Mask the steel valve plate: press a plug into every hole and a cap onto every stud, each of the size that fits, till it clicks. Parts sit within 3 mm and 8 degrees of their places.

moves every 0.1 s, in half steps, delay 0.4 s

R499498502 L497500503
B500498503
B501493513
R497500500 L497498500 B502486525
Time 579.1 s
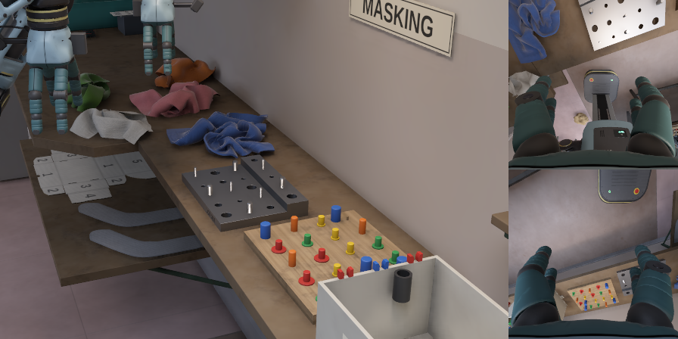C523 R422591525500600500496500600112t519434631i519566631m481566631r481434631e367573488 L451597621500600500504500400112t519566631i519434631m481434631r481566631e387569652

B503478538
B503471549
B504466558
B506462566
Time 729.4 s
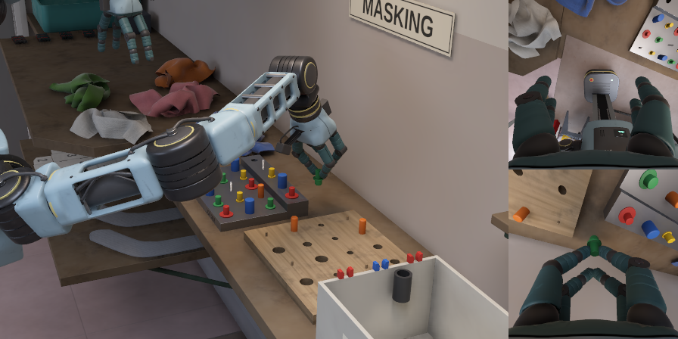C523 R530637583530590532427500568006t519491631i519513631m481505630r481494630e473601503 L430597640500600500567500425112t519566631i519434631m481434631r481566631e360569624

R425500623503482500500
R425502623501482498500
R427512617500482500500
R435528605500484500500
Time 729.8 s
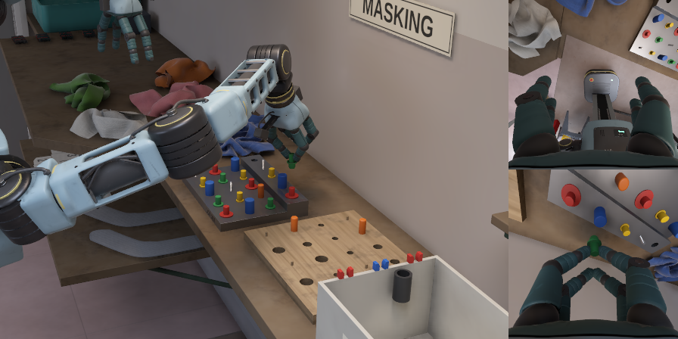C523 R518637603526590534420500560006t519491631i519513631m481505630r481494630e471599518 L430597640500600500567500425112t519566631i519434631m481434631r481566631e360569624

R450538579
R468542549503494500500
R484534521
R492522506
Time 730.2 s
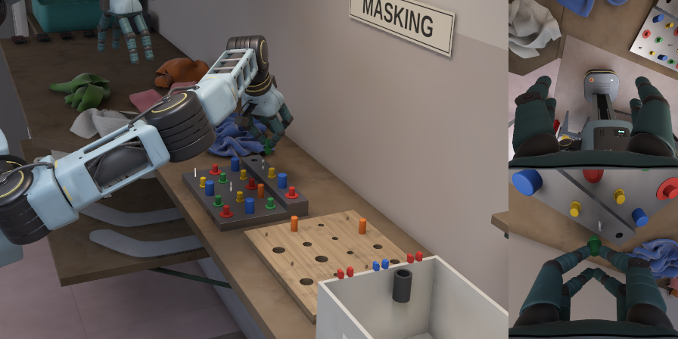C523 R506638624522590537414500551006t519491631i519513631m481505630r481494630e467600534 L429597641500600500567500425112t519566631i519434631m481434631r481566631e360569624

hold
hold
hold
hold
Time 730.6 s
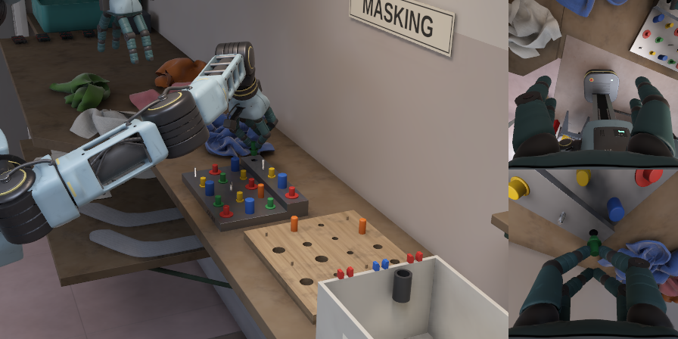C523 R501644632521590538412500548006t519491631i519513631m481505630r481494630e466602538 L429597641500600500567500425112t519566631i519434631m481434631r481566631e360569624

hold
R500498497
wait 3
R500502497t500513495i500478490m500483491r500517491
R501506496t500520489i500468480m500473482r500528481
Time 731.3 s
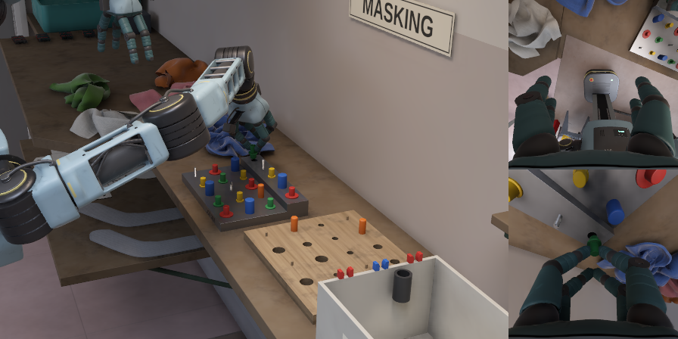C523 R501645632521590539412500548006t519491631i519513631m481505630r481494630e466603538 L429597641500600500567500425112t519566631i519434631m481434631r481566631e360569624

R501510496t500525485i500462474m500467475r500533475
R500514497
R498516499r500533475
R498520499
R500532500
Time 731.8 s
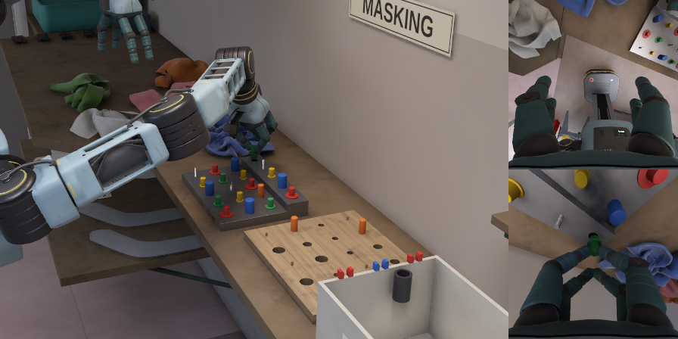C523 R501645632521590539412500548006t519491631i519513631m481505629r481495630e466603538 L429597641500600500567500425112t519566631i519434631m481434631r481566631e360569624

R500540500
R500536500
R500530500
R500510500497498500500
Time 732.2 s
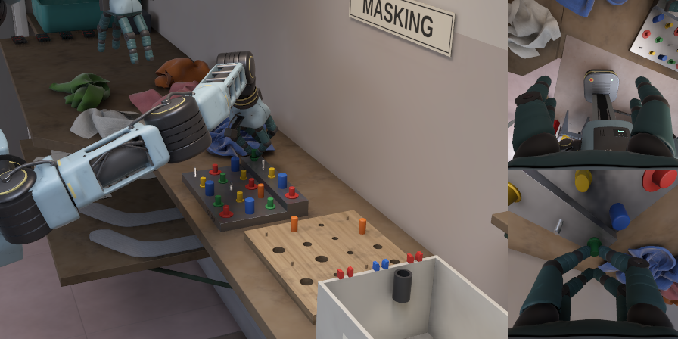C523 R502648632521590539412500548005t519492630i519512631m481505629r481495630e467604537 L429597641500600500567500425112t519566631i519434631m481434631r481566631e360569624

R500494497
R500490497
hold
hold
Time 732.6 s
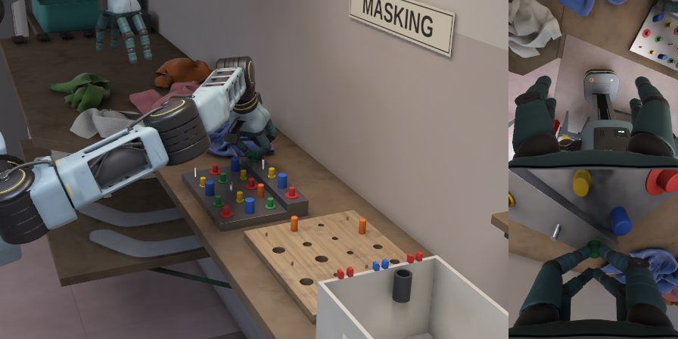C523 R501650632521589539412500548004t518491630i519512630m481505629r481495630e467605538 L429596640500600500567500425112t519566631i519434631m481434631r481566631e360569624

hold
hold
hold
R497496497t500513494i500479490m500482490r500518490
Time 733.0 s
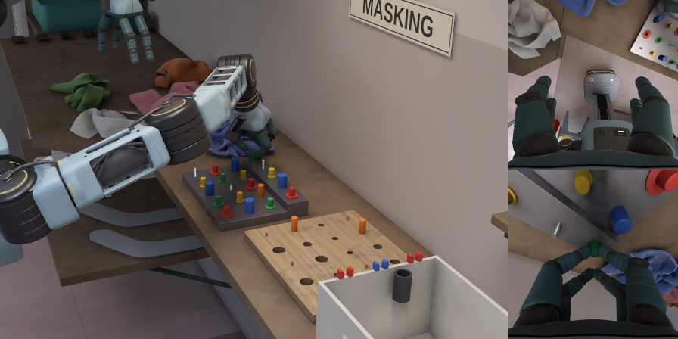C523 R502650632520590538412500547005t519492630i519513631m481505629r481495630e467605538 L430597641500600500567500426112t519566631i519434631m481434631r481566631e360569624

R497498497t499500500i500499500m500501500r500501500
Rt500498500i500502500m500502500r500498500
R500494497t500496500i500504500m500504500r500496500
R500478497t500492500i500507499m500509500r500490500
R502458489500502500500t500492500i500508499m500510500r500490500e494480498
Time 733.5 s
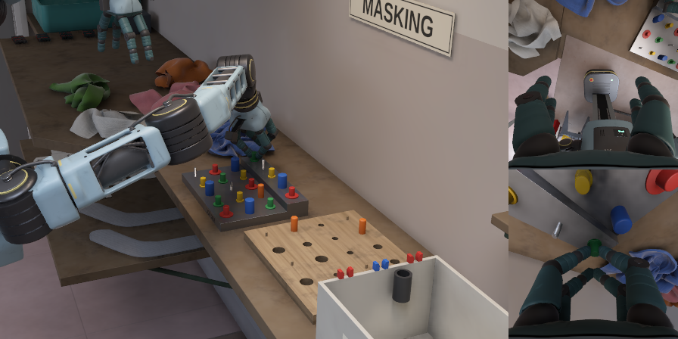C523 R502649632521590539412500547006t519491630i519513631m481505630r481495630e467604537 L429597641500600500567500425112t519566631i519434631m481434631r481566631e360569624

R507448458500506500500i500505500m500509501r500491501e503470469
R513450424500510500500i500499501
R522464392500514500500
R528480373500516500500i500497500r500498500
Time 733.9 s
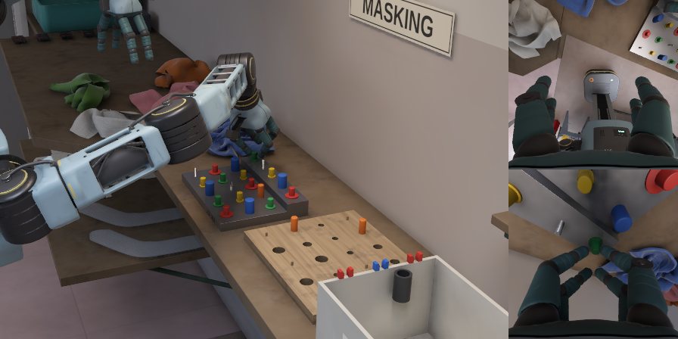C523 R502646631521590539412500548020t518483631i519520631m481513630r481487630e467603537 L430597641500600500567500425112t519566631i519434631m481434631r481566631e360569624

R532492366500518500500
R531498363499518502500r500499500
R530498362499518502500t500500501
R528500360499518502500
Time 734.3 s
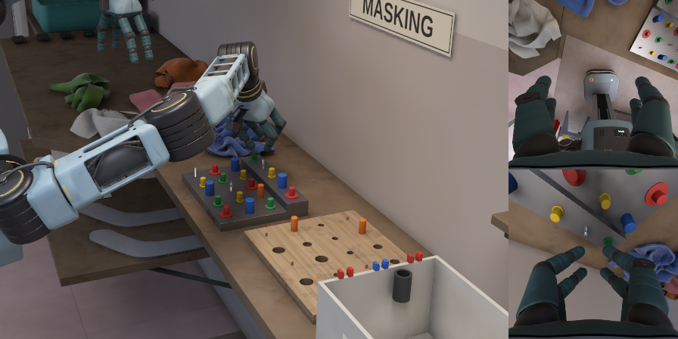C523 R505640619523590538415500553023t518481630i519520632m481518631r481482631e469599528 L429597641500600500567500425112t519566631i519434631m481434631r481566631e360569624

R531500360499518502500
R531500360497518500500
R531502360497518500500e481526396
R529504363497518500500
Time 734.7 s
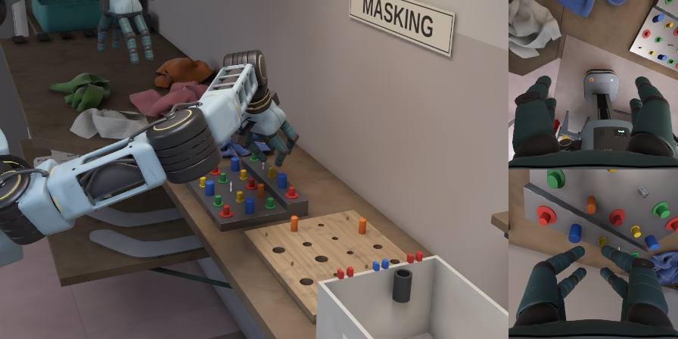C523 R511639594527589535422500562022t518481631i519519631m481518631r481481631e472600502 L430597640500600500567500425112t519566631i519434631m481434631r481566631e360569624

R527514375499518502500
R522524389499516502500
R517532422
R508534454497506500500
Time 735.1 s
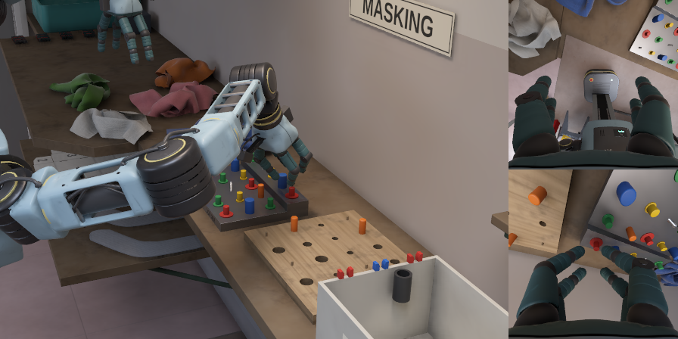C523 R516640574531589533427500569022t518481631i519519631m481518631r481481631e471603489 L430597640500600500567500425112t519566631i519434631m481434631r481566631e360569624

R503524479
R498512493
hold
hold
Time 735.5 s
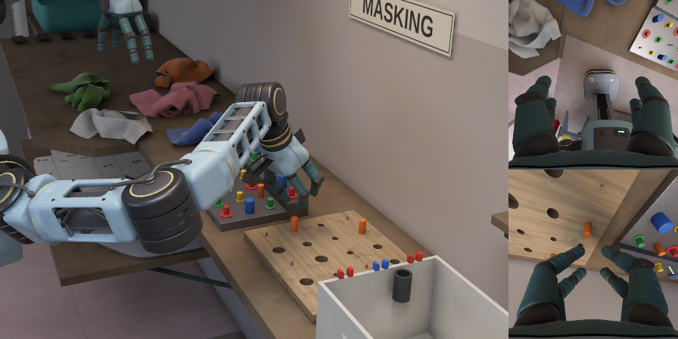C523 R520644557532590530433499574022t518481631i519519631m481518631r481481631e467610475 L430597640500600500567500425112t519566631i519434631m481434631r481566631e360569624

hold
hold
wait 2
R497498503
hold
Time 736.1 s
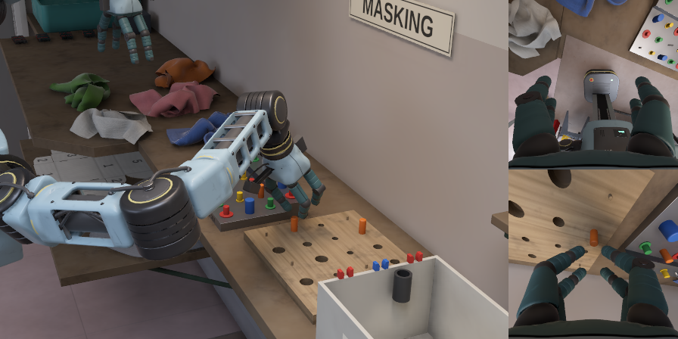C523 R520646556533590529433500575022t518481631i519519631m481518631r481481631e467611474 L430597640500600500567500425112t519566631i519434631m481434631r481566631e360569624

hold
R497498500
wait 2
R497514500t500506500i500495500m500496500r500505500
R497528500
R497532500t500506499i500495500m500496500
R497524500t500504499i500495500m500496500r500505500
Rt500504499i500495499m500496499r500504499
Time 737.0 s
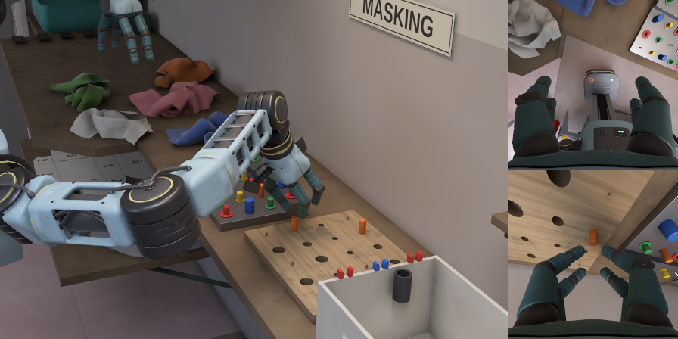C523 R520646556533590529433500575022t518481631i519519631m481518631r481481631e467611474 L430597640500600500567500425112t519566631i519434631m481434631r481566631e360569624

R496506499t500513495i500481492m500482492r500518492
Rt500521489i500470481m500471482r500529482
R497500500i500469480m500473483r500526483
Rt500518491i500473484m500481489r500520488
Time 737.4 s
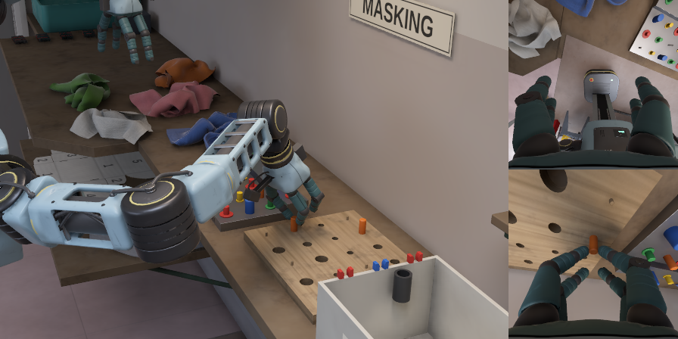C523 R520651556533590529434500575010t518487631i519514631m481514631r481487631e467613473 L430597640500600500567500425112t519566631i519434631m481434631r481566631e360569624

Rt500516493i500475487m500483491r500517491
R496488502t500515493i500476488m500484492r500516492
R495468503i500477488m500485492r500515492
R483450520501496498500t500514494i500479489m500487493r500514493
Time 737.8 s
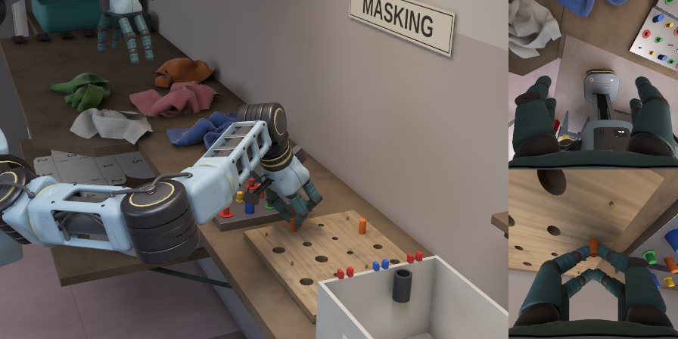C523 R520652556533590529433500575005t518490630i519512630m481505627r481495627e467613473 L430597640500600500567500425112t519566631i519434631m481434631r481566631e360569624

R461442545500492500500t500512495i500480490m500488494r500512494
R439450574500486500500i500482492m500490495r500511495e511460539
R422466593500482500500t500511496i500483492r500510495e514456551
R412482604500478500500t501510496i500484493m500491496r500509496
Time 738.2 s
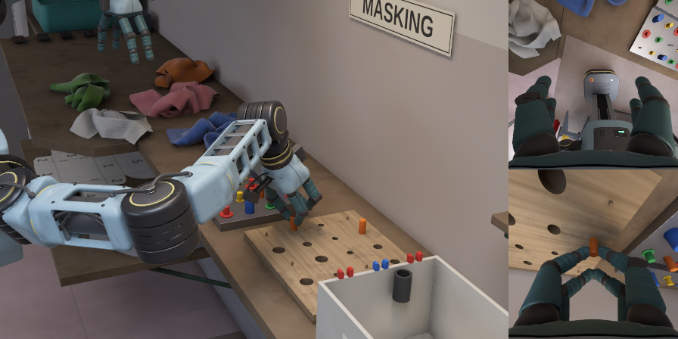C523 R520650556533590529433500575006t518490630i519512631m481506628r481495628e467613473 L430597640500600500567500425112t519566631i519434631m481434631r481566631e360569624

R408492609500478500500m500492496r500508496
R407498610500478500500t500509497i500486494m500494497r500507497
R406498612502478501500t500508497i500487495m500495498r500505498
R406500612502476501500t500507497i500488495e507464583
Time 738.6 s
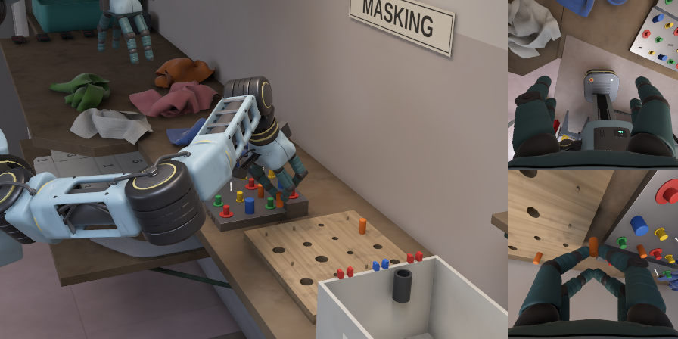C523 R510642568531590531428500569006t518490631i519512631m481506628r481495628e469605481 L429597640500600500567500425112t519566631i519434631m481434631r481566631e360569624

R406498612502476501500t500507497i500489495m500497498r500503498
R407500610503476500500t500506498i500490496m500498499r500502499
R406500612503476500500t500505498i500491496
R411502608502478501500t500506498i500490496
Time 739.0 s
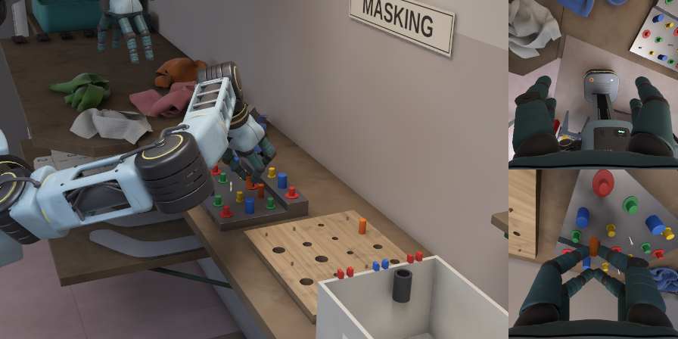C523 R495641586526590534420501560007t519489631i519512631m481506628r481494629e471600494 L430597640500600500567500425112t519566631i519434631m481434631r481566631e360569624

R416504599502480501500m500497499
R432512581502484501500
R450518557503488500500
R471518533
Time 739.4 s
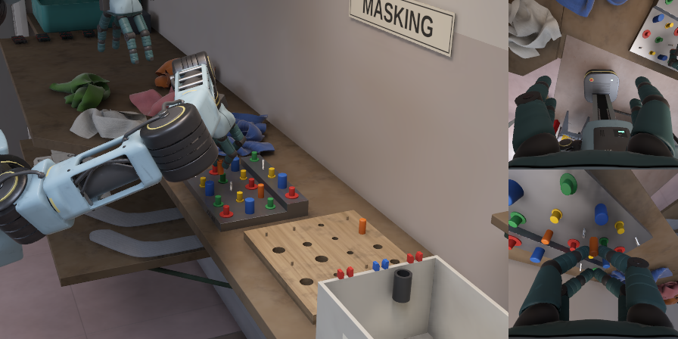C523 R482641602522590537413501550007t519489631i519513631m481507628r481494629e471596505 L429597640500600500567500425112t519566631i519434631m481434631r481566631e360569624

hold
hold
R497502500500498500500t500505498i500491496m500498499r500502499
hold
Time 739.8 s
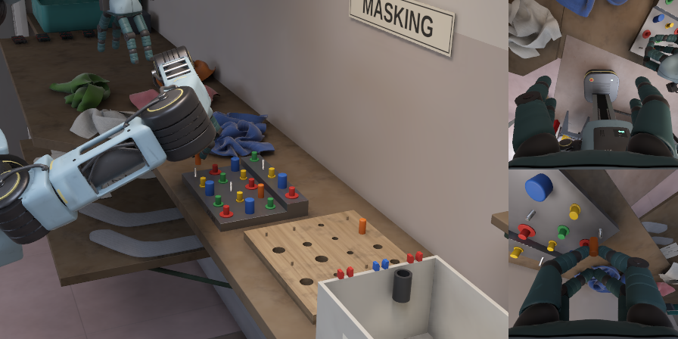C523 R470643618518590540409500541007t519489631i519513631m481507629r481494629e469595520 L429597641500600500567500425112t519566631i519434631m481434631r481566631e360569624

hold
R498500499t500506498
R501502498i501490496m500497499r500503499
R501508498i501489496
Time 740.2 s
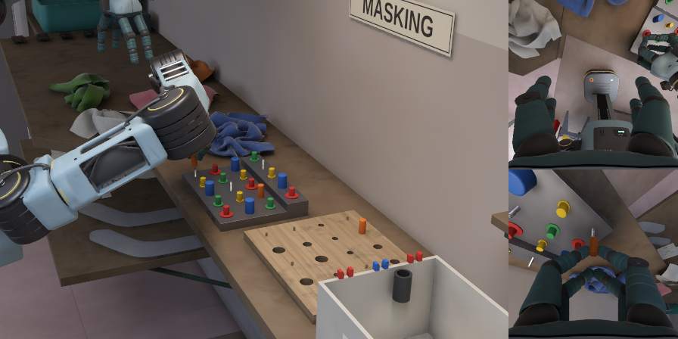C523 R469645619518590540408500540007t519489631i519513631m481507629r481494629e469595521 L429597640500600500567500425112t519566631i519434631m481434631r481566631e360569624

R500512500
R498518499i501490497e500500503
R498520499
R498522499t500505498i501491497m500498499r500502499
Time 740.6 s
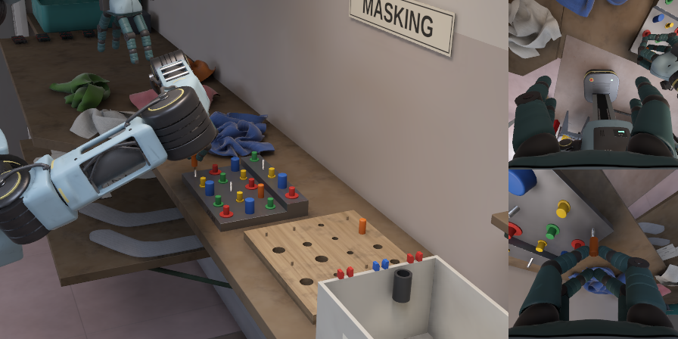C523 R469645619517590540408500540007t519489631i519513631m481507629r481494629e469595521 L429597641500600500567500425112t519566631i519434631m481434631r481566631e360569624

R498522499i501492497m500499500r500501500
R498516499t500504499i501493497m500501500r500499500
Ri501494497
Rt500503499i501494498m500501500r500499500
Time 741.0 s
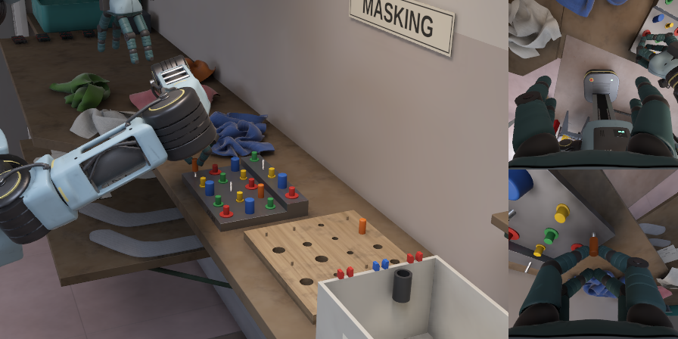C523 R469649619517590540408500540007t519489631i519513631m481507629r481494629e469595521 L429597641500600500567500425112t519566631i519434631m481434631r481566631e360569624

Ri501495498
Ri501494498
Rt500504498i501493497m500499500r500501500
Rt500502499i501496499
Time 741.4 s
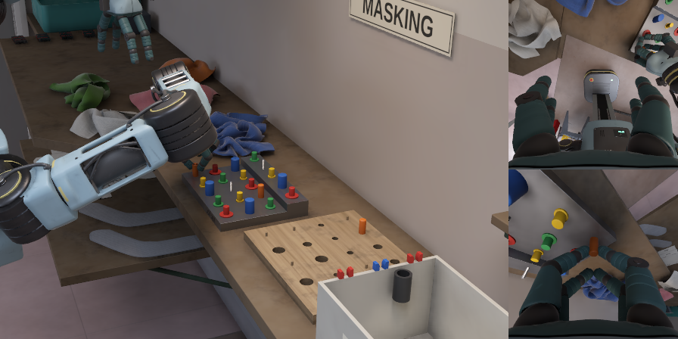C523 R469651619517590540408500540008t519489631i519513631m481508629r481492629e470596521 L429597641500600500567500425112t519566631i519434631m481434631r481566631e360569624

R497500500t500500501i500501500m500501500r500499500
Rt500498500i500502500m500503500r500497500
R498498499t500496500i500504500m500505500r500495500
R498488499t500492500i500507500m500507501r500492501
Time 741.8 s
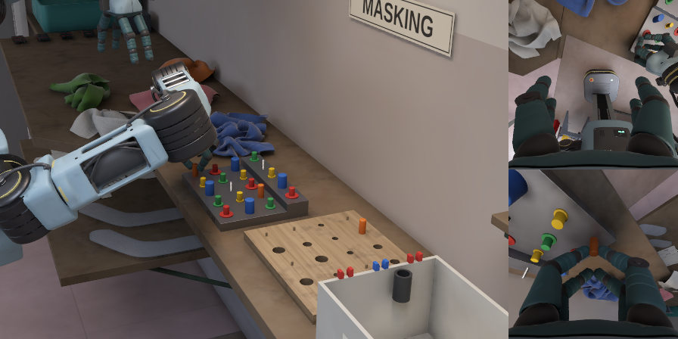C523 R469651619517590540408500540008t519489631i519513631m481508629r481493629e470596521 L429597641500600500567500425112t519566631i519434631m481434631r481566631e360569624

R500474497t500493500i500505500m500507502r500492502
R508468494t500496500i500502500m500506502
R522472487r500496501
R527488487
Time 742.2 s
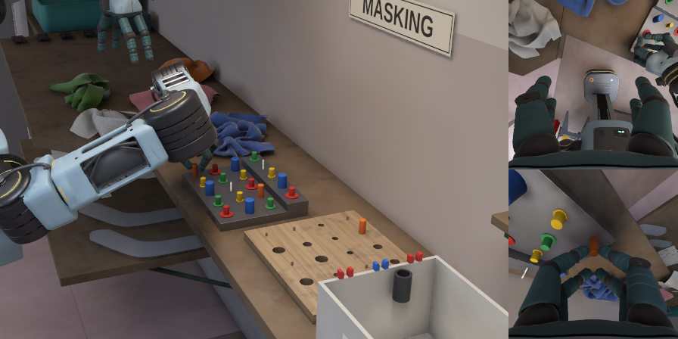C523 R469650619517590540408500540016t519484631i519517631m481512629r481488629e470596521 L429597641500600500567500425112t519566631i519434631m481434631r481566631e360569624

R521508491m500502500r500498500
R510524498
R502534501
R500538503
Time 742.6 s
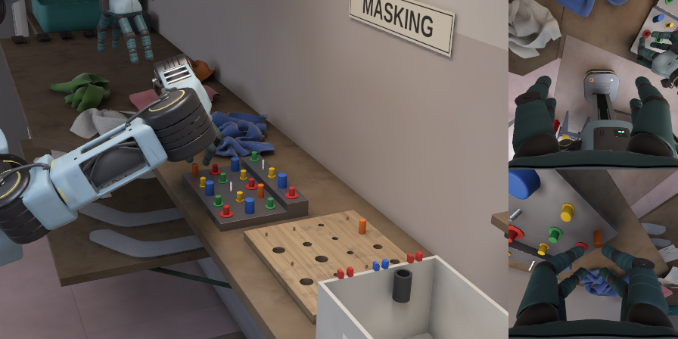C523 R472646618517590540408500540023t519480631i519519631m481518631r481482631e470595519 L429597641500600500567500425112t519566631i519434631m481434631r481566631e360569624

hold
hold
Ri500504504
hold
